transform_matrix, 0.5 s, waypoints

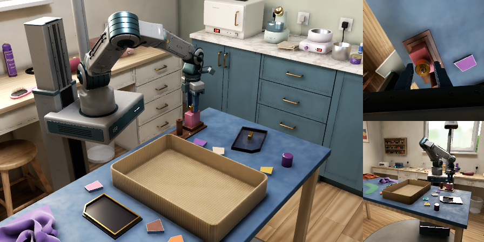R 428 118 106, 0 0 -100, 77 -64 0, 40. Base. Camera 884 -1238 783, -31 83 -46, 94 35 -1
matrix: 0.637 0.771 0.001 0.428 0.771 -0.637 0.000 0.118 0.000 0.001 -1.000 0.106; gripper: 0.040
base: 0.000 0.000 0.000

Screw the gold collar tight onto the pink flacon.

matrix: 0.637 0.771 0.001 0.428 0.771 -0.637 0.000 0.117 0.000 0.001 -1.000 0.106; gripper: 0.000
